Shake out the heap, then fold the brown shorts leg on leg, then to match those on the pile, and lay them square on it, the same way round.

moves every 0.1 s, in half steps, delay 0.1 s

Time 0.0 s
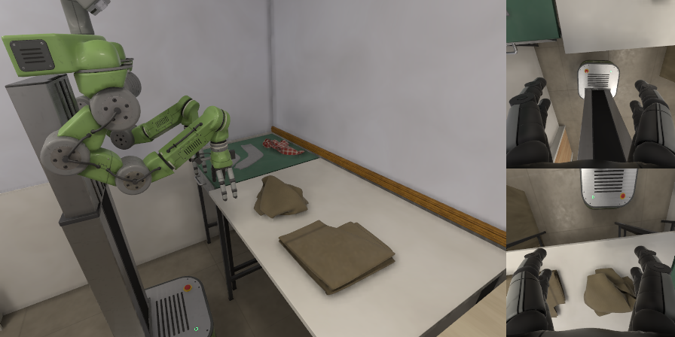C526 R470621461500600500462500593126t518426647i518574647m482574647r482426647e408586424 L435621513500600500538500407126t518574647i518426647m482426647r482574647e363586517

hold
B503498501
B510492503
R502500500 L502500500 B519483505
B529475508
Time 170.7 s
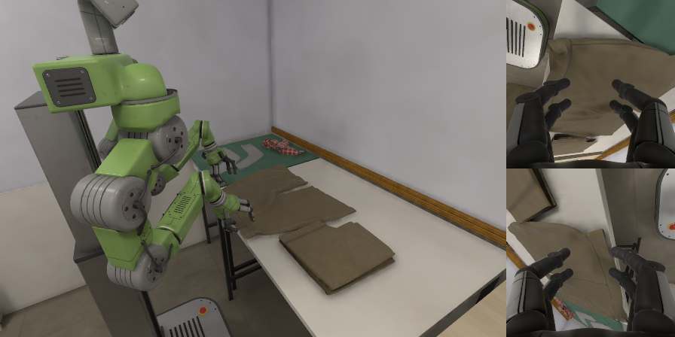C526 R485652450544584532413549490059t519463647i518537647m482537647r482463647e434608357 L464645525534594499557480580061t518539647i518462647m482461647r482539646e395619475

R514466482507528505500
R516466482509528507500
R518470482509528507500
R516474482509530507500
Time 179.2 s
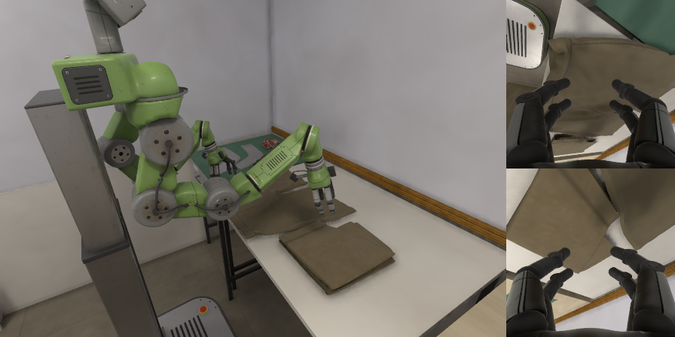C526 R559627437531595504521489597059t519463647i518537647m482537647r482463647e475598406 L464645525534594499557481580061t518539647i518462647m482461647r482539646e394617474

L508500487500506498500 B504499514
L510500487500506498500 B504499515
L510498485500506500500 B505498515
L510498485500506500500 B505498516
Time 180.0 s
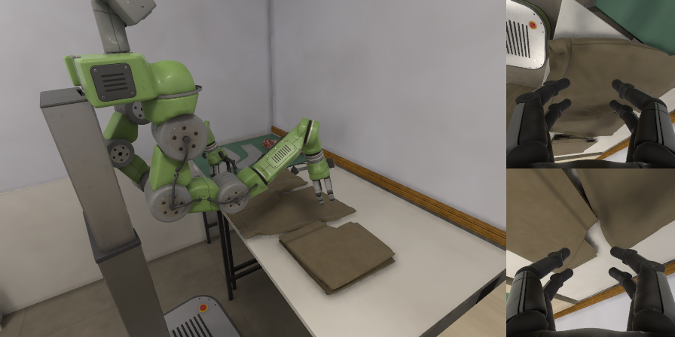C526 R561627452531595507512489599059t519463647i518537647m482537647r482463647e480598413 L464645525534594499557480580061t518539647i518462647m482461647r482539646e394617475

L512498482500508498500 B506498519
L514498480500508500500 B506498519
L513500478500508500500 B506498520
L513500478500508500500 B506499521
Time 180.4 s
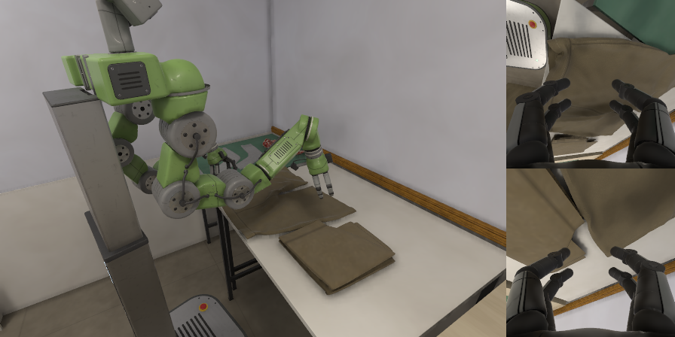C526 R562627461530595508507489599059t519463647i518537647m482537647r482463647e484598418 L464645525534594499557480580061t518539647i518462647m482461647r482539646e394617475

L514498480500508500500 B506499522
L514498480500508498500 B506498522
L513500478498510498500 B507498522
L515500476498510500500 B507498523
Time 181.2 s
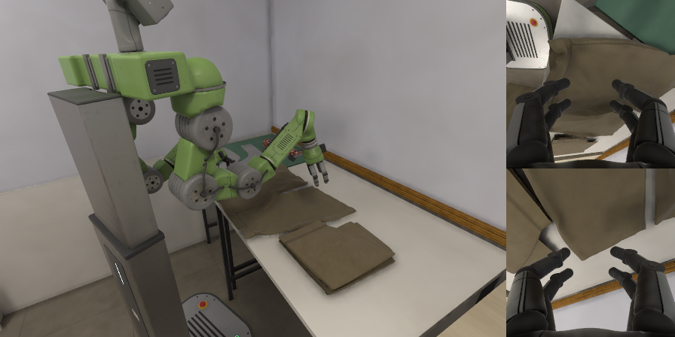C526 R562627483529595512494489599059t519463647i518537647m482537647r482463647e490598431 L464645525534594498557481580061t518539647i518462647m482461647r482539646e393617476

L517500476500508498500 B507497524
L517500476500510500500 B507498524
L517498476500510500500 B508498525
L515498476500510500500 B508498525
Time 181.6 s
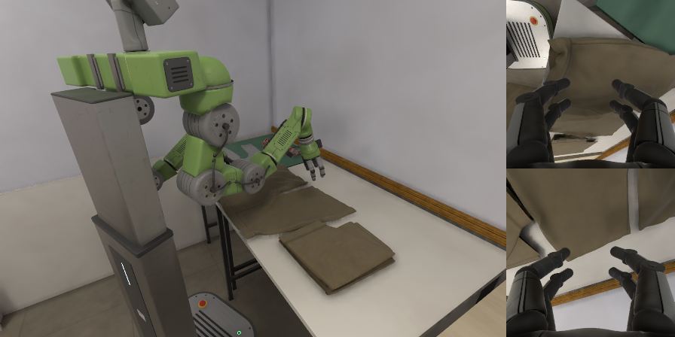C526 R560627495528595514486489598059t519463647i518537647m482537647r482463647e492598438 L464645525534594499557480580061t518539647i518462647m482461647r482539646e393618476

L517500476500510500500 B508498525
L517500476500510498500 B507498525
L517498476500510498500 B507498525
L517498474500510500500 B508498525
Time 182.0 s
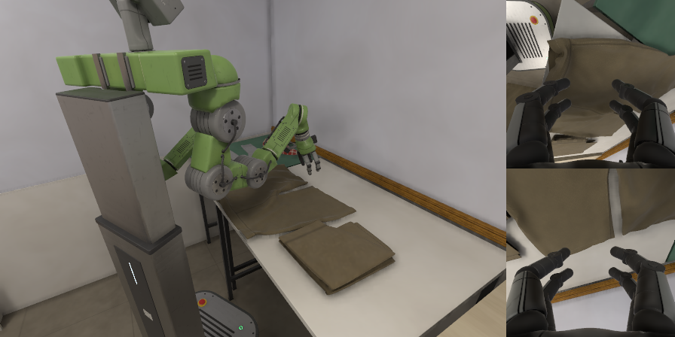C526 R557628510526595517478489597059t519463647i518537647m482537647r482463647e495598445 L464645525534594499557480580061t518539647i518462647m482461647r482539646e392618477

L515498476500510500500 B508498525
L517500478498510498500 B507498525
L517500476498510498500 B507498525
L515498474500510500500 B508497525
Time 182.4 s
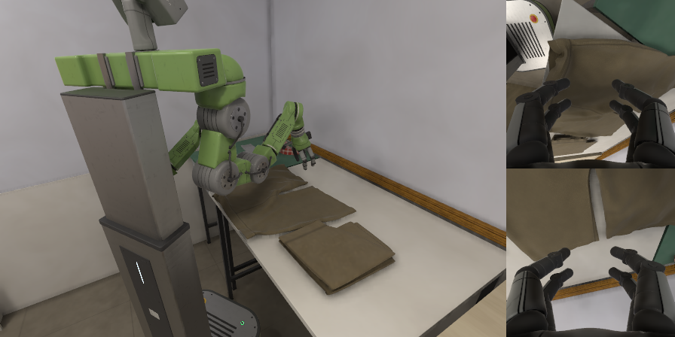C526 R554627522525595519471489595059t519463647i518537647m482537647r482463647e496598453 L464645525534594499557480580061t518539647i518462647m482461647r482539646e392618477

L517498476500510500500 B508497524
L517500478500510500500 B507498524
L517498478500510500500 B507498524
L515498476500510498500 B507498524
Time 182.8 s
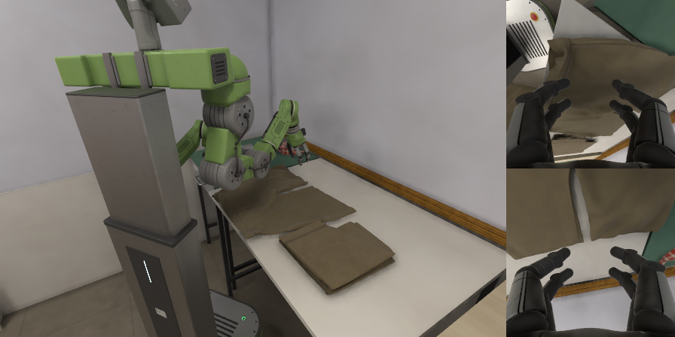C526 R550627532524595520464489593059t519463647i518537647m482537647r482463647e497598460 L464645525534594499557481580061t518539647i518462647m482461647r482539646e392618477

L515498476500510498500 B507498524
L515498476500510500500 B507498524
L515500478500510500500 B507498523
L515500478500508500500 B507498522
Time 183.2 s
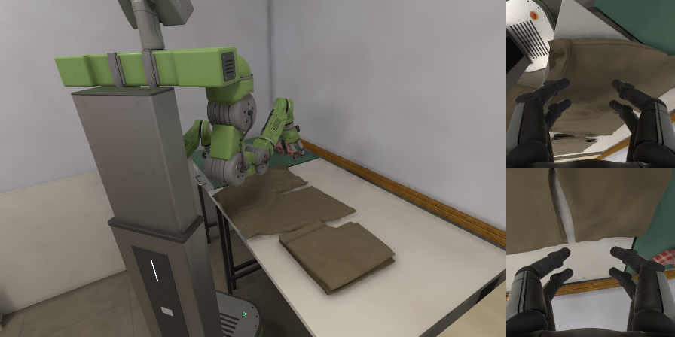C526 R544627544522595522457489589059t519463647i518537647m482537647r482463647e498598468 L464645525534594499557480580061t518539647i518462647m482461647r482539646e392618477

L515500478500508500500 B507498522
L515498478500510498500 B507498522
L513498478500510498500 B506498521
L513498478500508500500 B506498521
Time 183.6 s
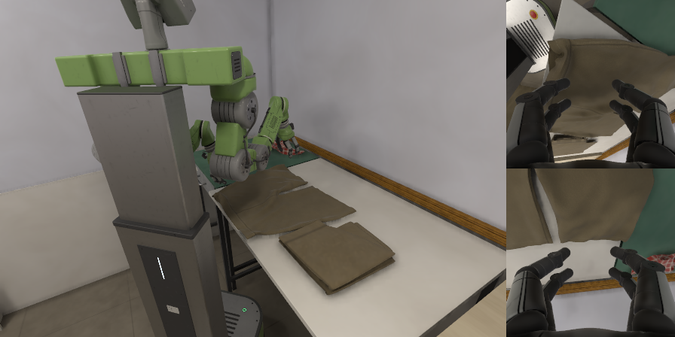C526 R539627554520595524451489586059t519463647i518537647m482537647r482463647e498598475 L464645525534594499557480580061t518539647i518462647m482461647r482539646e392618478

L514500480500508500500 B506498521
L514500480500508500500 B506499520
L514500482500508500500 B506499519
L512498482500508498500 B506498518
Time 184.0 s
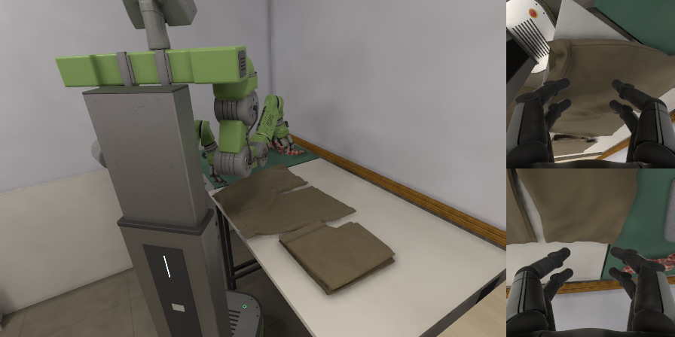C526 R534627563519595525445489583059t519463647i518537647m482537647r482463647e497598481 L464645525534594499557480580061t518539647i518462647m482461647r482539646e391618478

L512498482500506498500 B505498518
L512500480500506500500 B505498517
L512500480500506500500 B505499517
L510498483498506500500 B505499516
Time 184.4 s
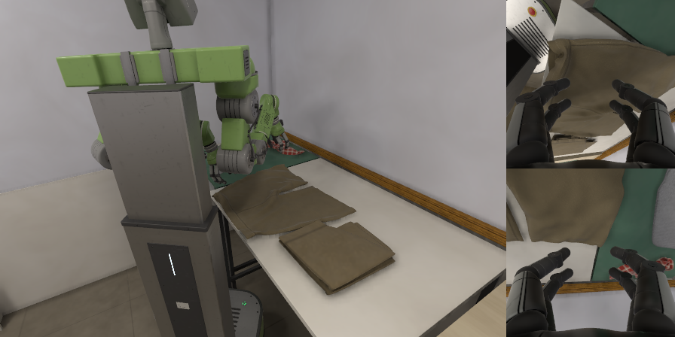C526 R528627571518595526441489580059t519463647i518537647m482537647r482463647e497598487 L464645525534594499557480580061t518539647i518462647m482461647r482539646e391618478

L510498487498506500500 B505499515
L508500487500506500500 B504498514
L510500487500506500500 B504498514
L510498485500506500500 B504499513
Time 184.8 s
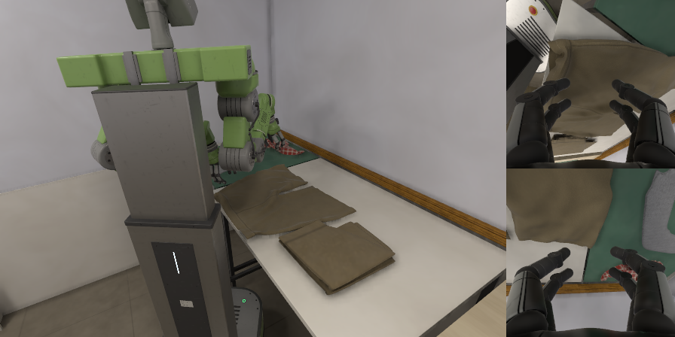C526 R523627577516595527437489577059t519463647i518537647m482537647r482463647e496598491 L464645525534594499557481580061t518539647i518462647m482461647r482539646e392618478

L508498487 B504499512
L507500489500504498500 B503499511
L505498489500506498500 B503499511
L505498489 B503499510
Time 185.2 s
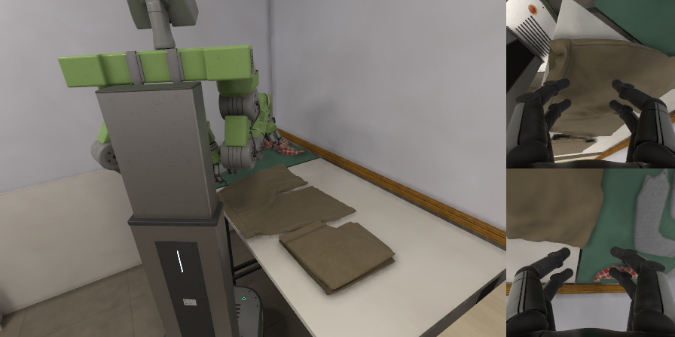C526 R519627581515595527434489575059t519463647i518537647m482537647r482463647e495598495 L464645525534594499556481580061t518539647i518462647m482461647r482539646e392618478

L505500489500504500500 B503499509
L507500491 B502500508
L505498491500502500500 B502500507
L503498492500502500500 B502499506
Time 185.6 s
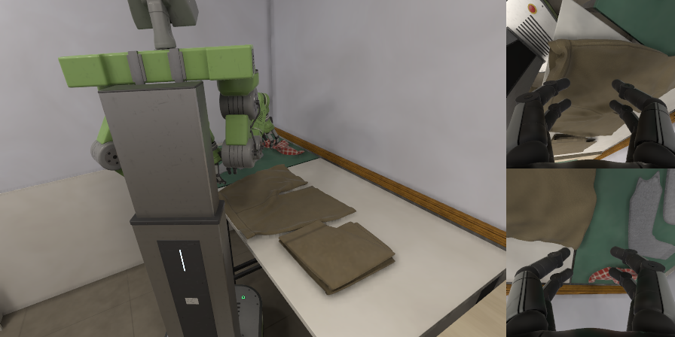C526 R516628585514595528432489573059t519463647i518537647m482537647r482463647e494598498 L464645525534594498557481580061t518539647i518462647m482461647r482539646e391618478

B502499505
L503500496500502500500 B501500504
L503500496 B501500503
B501499503
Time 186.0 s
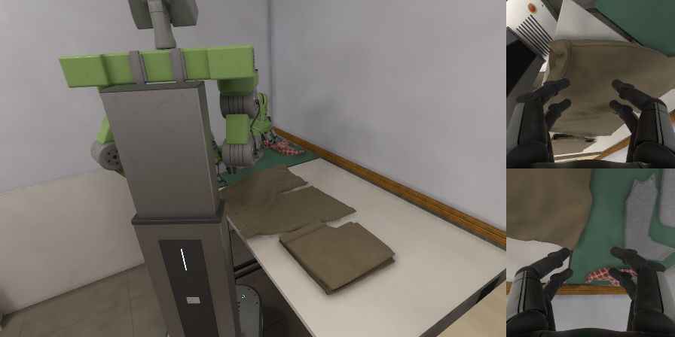C526 R514627587514595528431489572059t519463647i518537647m482537647r482463647e494598499 L464645526534594498556481580061t518539647i518462647m482461647r482539646e392618478

L499498496
hold
L500500498502502500500
hold
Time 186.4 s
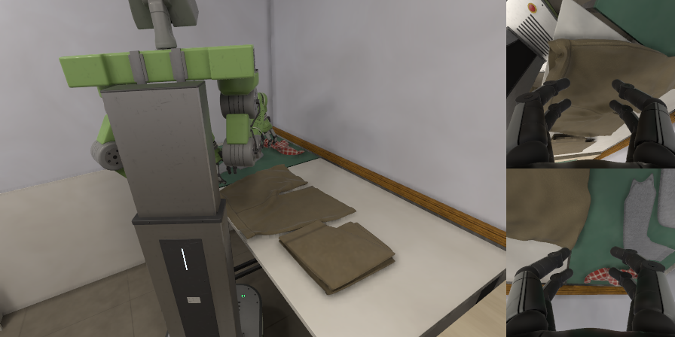C526 R514627587514595528431489571059t519463647i518537647m482537647r482463647e494598500 L464645526534594498556481581061t518539647i518462647m482461647r482539646e392618478

L498498498500500500500
L500498498
L500500498
hold
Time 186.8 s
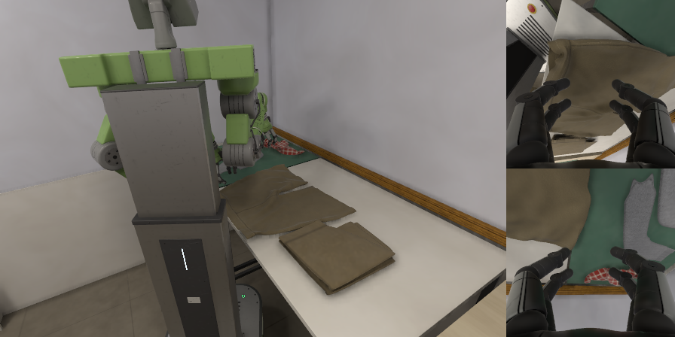C526 R514627587514595528431489571059t519463647i518537647m482537647r482463647e494598500 L464645526534594499557481580061t518539647i518462647m482461647r482539646e392618478

hold
R504502498500502500500t500502500i500498500m500498500r500502500 L498500498498494502500t500498500i500502500m500502500r500498501
R508506499498504502500t500503500i500496500m500496500r500504500 L496500499496488502500t500495500i500505500m500505500r500495501
R510508501496504502500t500511498i500484497m500484497r500516497 L494498501496484502500t500495500r500495500
R510510501496506502500t500503500i500496500m500496500r500504500 L494500501497480504500t500499500i500501500m500501500r500499500
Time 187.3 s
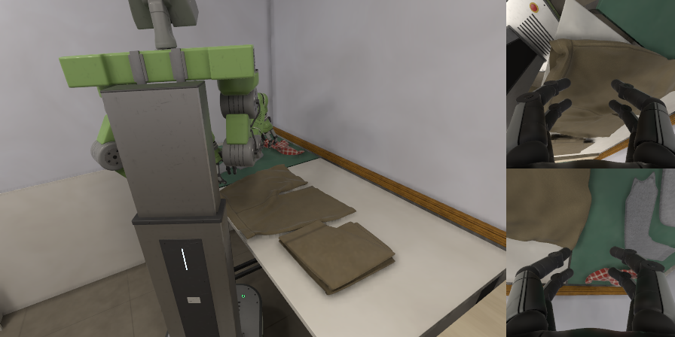C526 R515628587514595527432489572056t519464647i518536647m482535647r482464647e494598500 L463645525533594499553482583057t518537647i518463647m482463647r482538647e392618478

R512510500496506502500t500499501i500502501m500503501r500497501 L494500499495478505500t500493499i500510498m500510498r500490498
R514510498496506502500t500496501 L494500499495478505500t500499500i500501500m500502500r500498500
R514512498496508502500 L494502501495476507500t500495499i500506499m500506499r500494499
R514514500496508502500i500502500 L492502501493474507500t500502501i500497501m500497501r500503501
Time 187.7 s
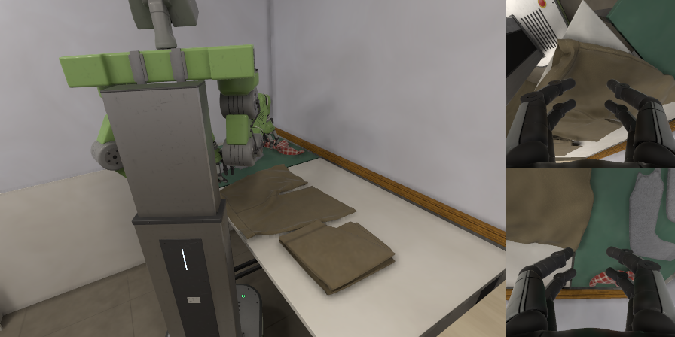C526 R518631588513596523435490576049t519467647i518532647m482533647r482467647e495598502 L462645526530595500540487591045t518531646i518470646m482469646r482530646e392618478

R514516500496508502500 L492502501493474507500t500502500
R514518500494508503500 L492504499493472507500
R514518500494508503500 L492504499493470507500m500499500r500501500
R514518500496510502500 L492506501491470507500
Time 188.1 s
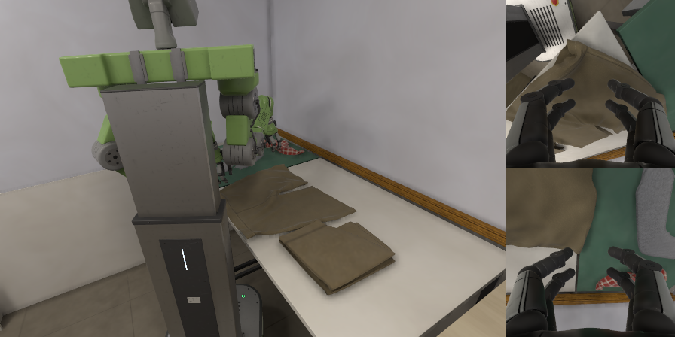C526 R520634588512597520440491579052t519466647i518534647m482534647r482466647e497597505 L461646526526597501523493597049t518533647i518468647m482467647r482533647e393618479

R514520500496510502500 L492506501491470507500
R512520500495510505500 L492506501493468507500
R512520498495510505500 L494506501493468507500
R512522498494508503500 L494508501491468507500
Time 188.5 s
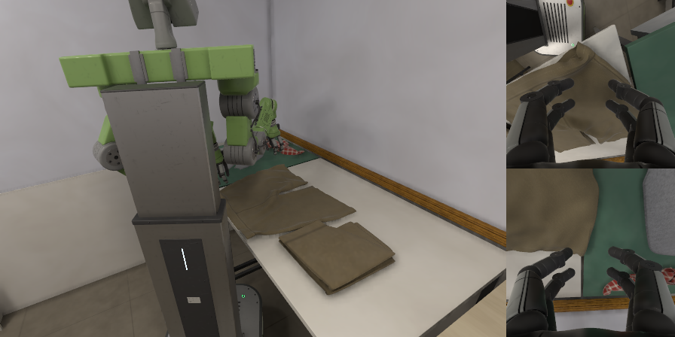C526 R524639588510598514447494584052t519466647i518534647m482534647r482466647e498597507 L459648527520598500497501600050t518533646i518467647m482467647r482533647e394618480

R510522499494508503500 L492508501491468507500
R508522499494510503500 L492508501493468507500
R508522499494510503500e503502508 L492508501495468507500e502490502
R508520499495508505500 L492510499495470507500
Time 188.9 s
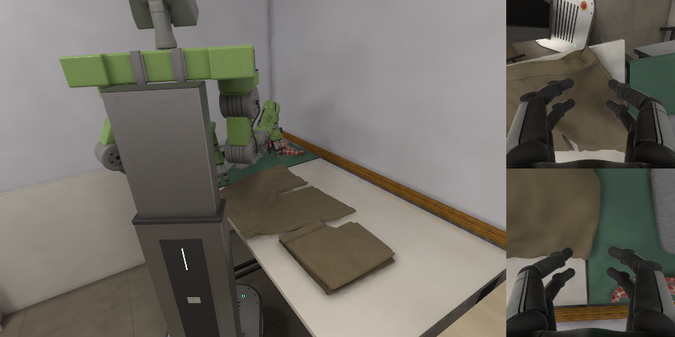C526 R527645588508599509453496588052t519466647i518534647m482534647r482466647e500597510 L457650528515599498472506596050t518533646i518467647m482467647r482533647e395618481

R506520499495506505500 L494512499497470506500
R504522499494508503500 L494516501497470506500
R506522499494508503500 L494514501497472506500
R504520499494506503500 L494514499499474506500
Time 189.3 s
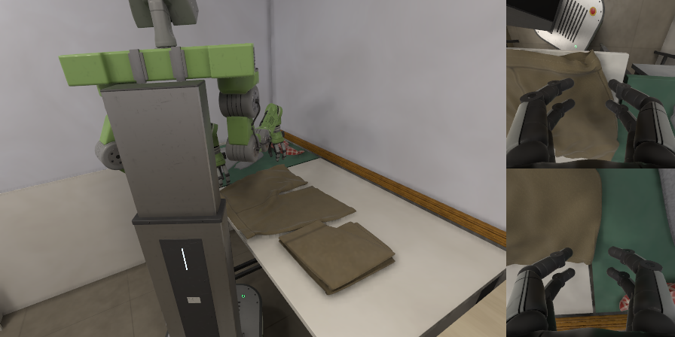C526 R528649589506600504457499590052t519466647i518534647m482534647r482466647e502597513 L456652528511599498453507588050t518533646i518467647m482467647r482533647e396617482

R504518498494506503500 L494514501499474504500
R504518498494506503500 L494516501499476504500
R502518498496506502500 L496516499499480504500
R500514500496504501500 L498512498499480504500
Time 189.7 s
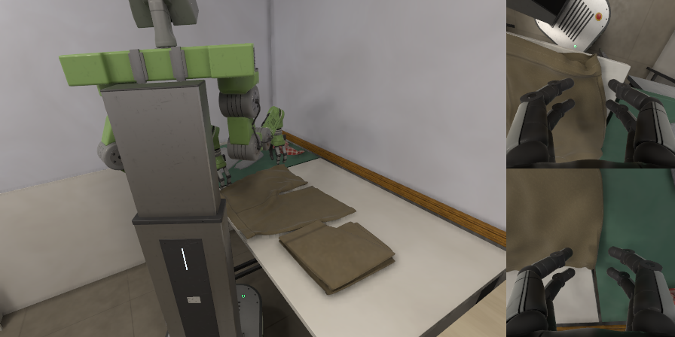C526 R529655588503600498463503593052t519466647i518534647m482534647r482466647e503596516 L455656528506600497434506575050t518533646i518467647m482467647r482533647e396619482

R500512500496504501500 L496512501499482504500
R500510498498504502500 L496510501498486502500
R499506496 L496506499498492500500
R498500498500500500500 L498500498
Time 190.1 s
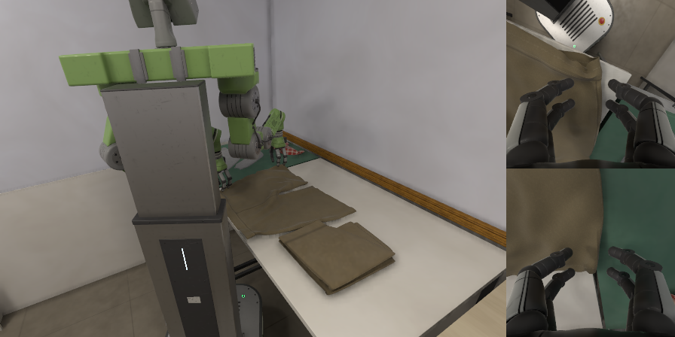C526 R530658589502600495466505594052t519466647i518534647m482534647r482466647e504596518 L454659529504600497424505565050t518533646i518467647m482467647r482533647e397620482

R498498498
hold
R500500498 L498500498
R500512498 L498510498
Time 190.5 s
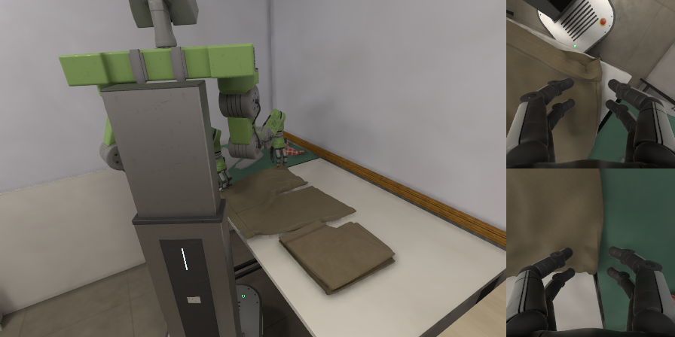C526 R530659588502600495466505594052t519466647i518534647m482534647r482466647e504596518 L454659528504600496424505564050t518533646i518467647m482467647r482533647e397620482

R498522498 L500520498
R498524498 L500524498
R498522498 L498522498
R498516498 L498516498
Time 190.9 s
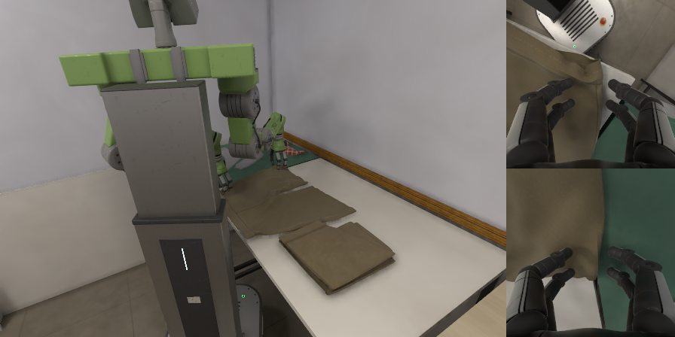C526 R530663589502600495466505594052t519466647i518534647m482534647r482466647e504598518 L454663528504600496424505565050t518533646i518467647m482467647r482533647e396622482

R498510498 L498510498
hold
hold
hold
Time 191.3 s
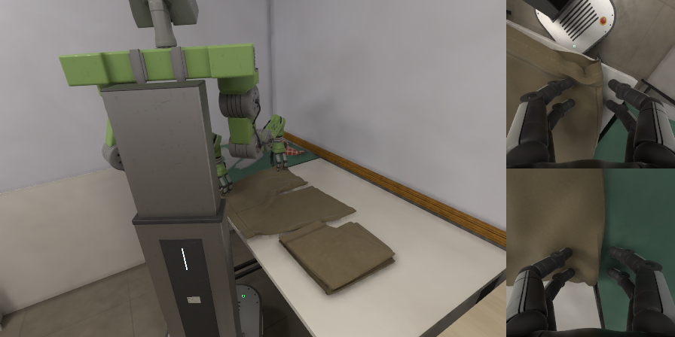C526 R530666589502600495466505594052t519466647i518534647m482534647r482466647e504599518 L454666528504600496424506564050t518533646i518467647m482467647r482533647e396623482

hold
R500498498
L500500498
R498502498 L500502498
R498504498 L498504498
R500504498 L498506498
R500504498 L500506498
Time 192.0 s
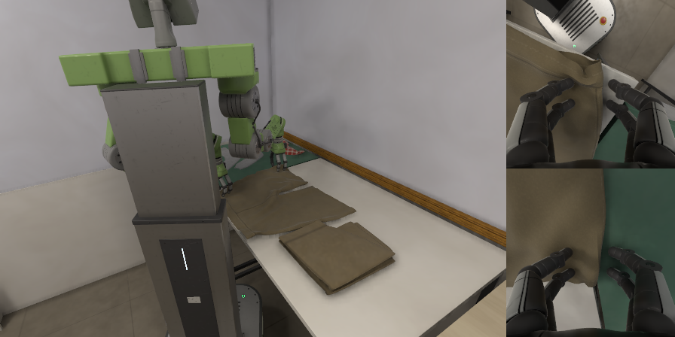C526 R530666589502600495466505594052t519466647i518534647m482534647r482466647e504599518 L454666528504600496424505565050t518533646i518467647m482467647r482533647e396623481

R498506498 L500504498
R498506498 L500504498
R498508496 L500504498
Rm500501500 L498506498
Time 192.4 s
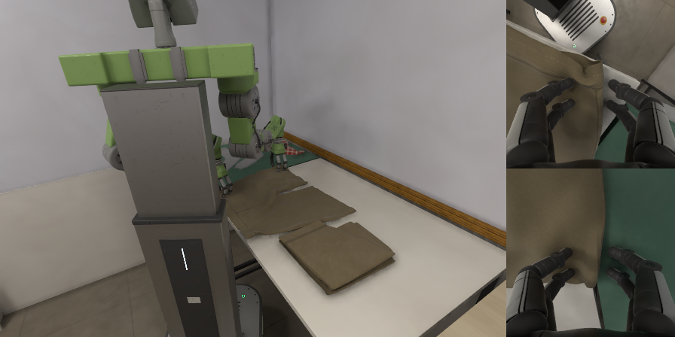C526 R530667589502600496466505594051t519466647i518533646m482533647r482466647e504599518 L454667528504600496424505564050t518533646i518467647m482467647r482533647e396623481

L498506500
R499508496
L500504498500500500500
Rm500502500
hold
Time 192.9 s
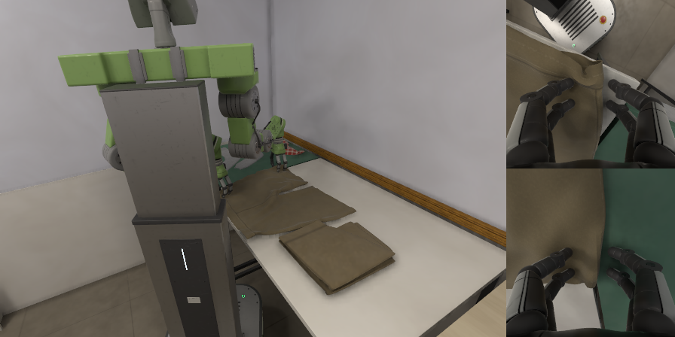C526 R530667589502600496466504594051t519466647i518533646m482533646r482466647e504599518 L454667528504600497424505564050t518533646i518467647m482467647r482533646e396623481

Ri500502501 Li500499500
Rt500503500i500498501m500499501r500503500 Lt500498501i500503500m500503500r500498501
Rt500505500i500496501m500496501r500506500 Lt500495501i500505500m500505500r500495501
Rt500505500 Lt500495500i500505500m500505500r500495500
Rt500505500i500495500m500495500r500506500 Lt500494500i500505500m500505500r500495500
Rt500505500i500495500m500495500r500506500 Lt500494500i500506500m500505500r500494500
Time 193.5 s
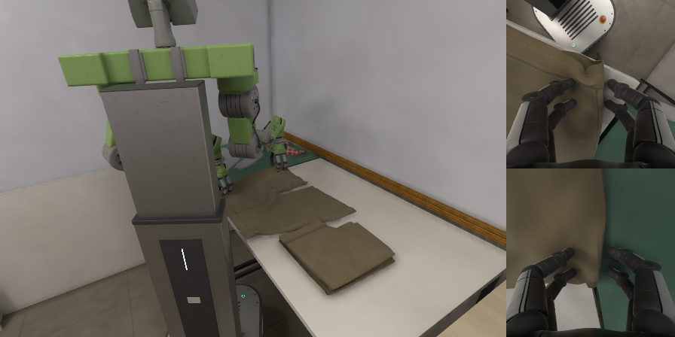C526 R530667589502600496466504594046t519470647i518532647m482532647r482470647e504599518 L454667529504600497424505564044t518531647i518470647m482471647r482531647e396623481

Rt500505500i500495500m500495500r500506500 Lt500494500m500505500r500495500
Rt500505500i500495500m500495500r500506500 L498504498t500494500i500506500m500505500r500495500
Rt500505500i500495500m500495500r500506500 L498504498t500493500i500506500m500505500r500495500
Rt500505500i500495500m500495500r500506500 Lt500494500i500506500m500506500r500495500
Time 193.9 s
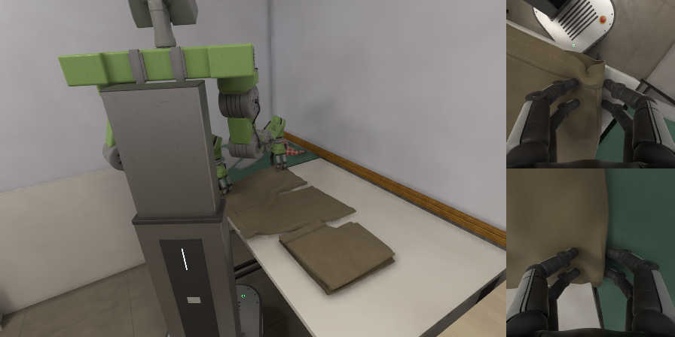C526 R530667589502600496466504594038t519476647i518530647m482527647r482475647e504599518 L454667528504600497424505564035t518525647i518474647m482476647r482525647e396623481

Rt500505500i500495500m500495500r500506500 Lt500493500i500507500m500506500r500495500
Rt500505500i500495500m500495500r500506500 Lt500493499i500507499m500506500r500495500
Rt500505500i500495500m500495500r500506500 Lt500493499i500507499m500506500r500495500
R498510496t500506500i500495500m500495500r500506500 Lt500494499i500507499m500506499r500494499
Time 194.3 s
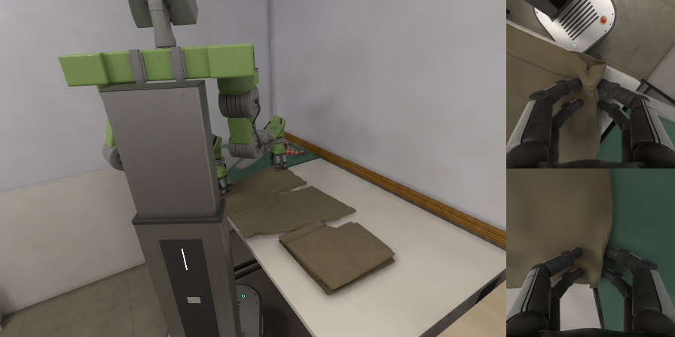C526 R530667589502600496466504594029t519482647i518527647m482521647r482481647e504599518 L455667528504600496424505564023t518518647i518479647m482482647r482519647e396623481

R498510496t500506500i500495500m500495500r500506500 Lt500495500m500507500r500494500
R498508496t500506500i500495500m500494500r500506500 Lt500495500i500506500r500495500
Rt500506500i500495500m500494500r500506500 Lt500495500i500506500m500506500r500495500
Rt500506500i500495500m500494500r500506500 Lt500495500i500506500m500507499r500494500
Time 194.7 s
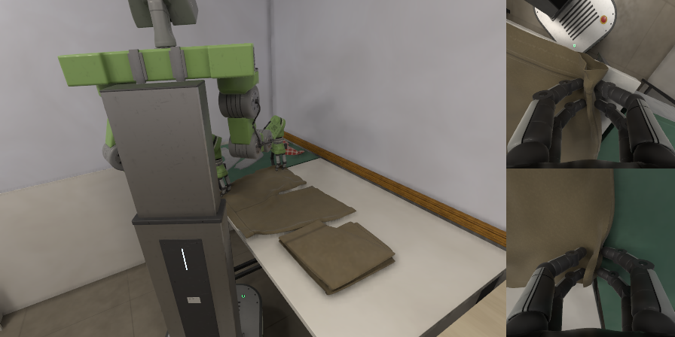C526 R530667588502600496466505594018t519488647i518523647m482516647r482487647e504599519 L455667528504600497424506564012t518511647i518483647m482487648r482513647e396623481

Rt500506500i500495500m500494500r500506500 Lt500494500i500507499m500508499r500494500
R498506498t500500499i500495500m500493499r500506500 Lt500494500i500503499m500508499r500494500
Ri500495500m500493499r500506500 Lt500493499m500507499r500493499
Ri500494500m500493499r500502499 Lt500493499m500502499r500493499
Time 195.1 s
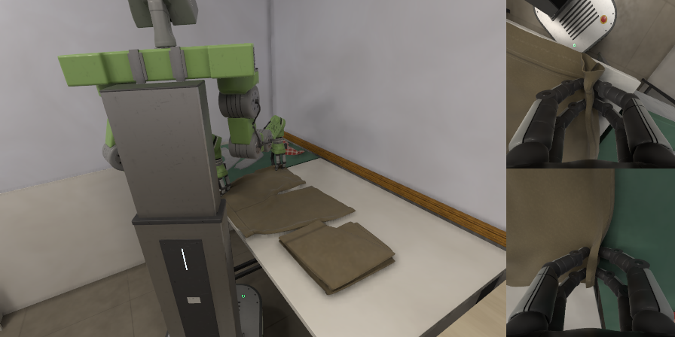C526 R530667588502600495466505594009t519493648i518518647m482511648r482491647e504599519 L455667528505600497424506564006t518507648i518486648m482491648r482509647e396623481

Ri500494500m500492499 Lt500492496i500510496m500511495r500490495
Ri500494499m500491498 Lt500482490i500526488m500526486r500476486
Ri500494499m500491498r500502499 Lt500474483i500538478m500539475r500464476
Ri500494499m500497498 Lt500472482i500541475m500541472r500461473
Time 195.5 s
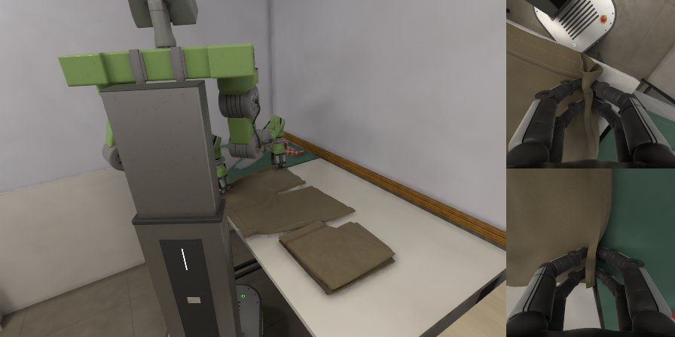C526 R530667589502600496466505594005t519491647i518512647m482508648r482490647e504599519 L454667529505600497424505564002t518503647i518486647m482491647r482507647e396623481

Ri500494499r500502499 L498504498
Ri500494499
Ri500493500
Ri500493499r500501500
R499508496i500495499m500498499
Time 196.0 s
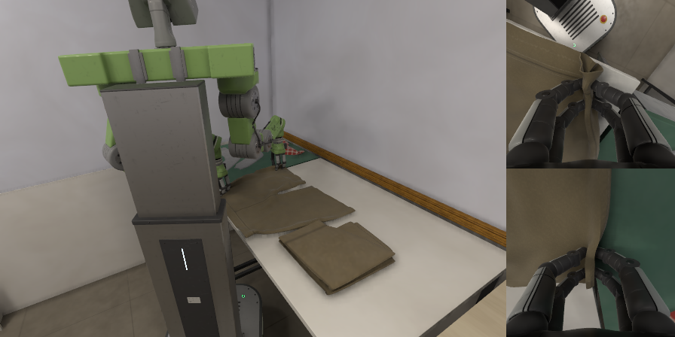C526 R530667589502600496466505594002t519489647i518508648m482508647r482489647e504599519 L455667528505600497424505564001t518503647i518486647m482491647r482507647e396623481

Rt500511495i500484491m500484492r500515493
Rt500520490i500471482m500471483r500529484
R499506496t500527484i500462472m500462473r500537475
Ri500462473r500537476
Rm500463474
R499506496
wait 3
R499508496
hold
R499506496
hold
hold
L498506498
hold
R499508496 L498504498
hold
hold
R499506496
hold
hold
R499498494 L498500498
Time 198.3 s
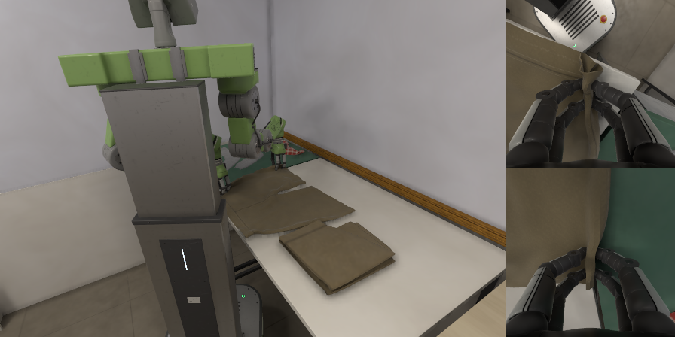C526 R530667589502600495466505594000t519491646i518507647m482507646r482491646e504599519 L455667528505600497424505564001t518503647i518486647m482491647r482507647e396623481

R499490494500498498500 L498496496500502500500
R501480494502498498500 L498490496
R501472492502498498500 L498486496500502498500
R501468490502498498500 L499484494500504498500
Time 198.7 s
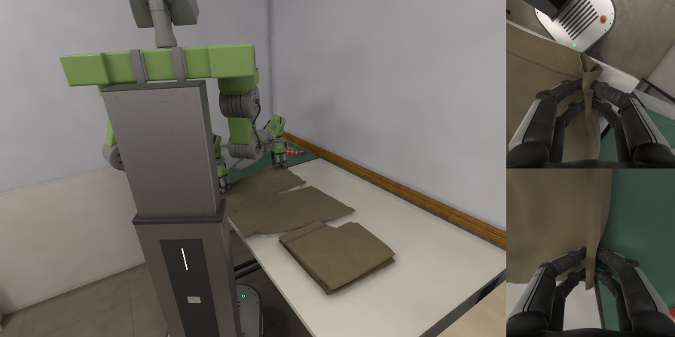C526 R530665588503600496465505594000t519491646i518507647m482507646r482491646e504599517 L455666528505600497424506565001t518503647i518486647m482491647r482507647e395623481

R502466488501498496500 L499482494502504498500
R504462485503498496500 L499480494504506498500
R506458483503498496500 L499480494504508498500
R507456479505496495500 L501478492504508498500
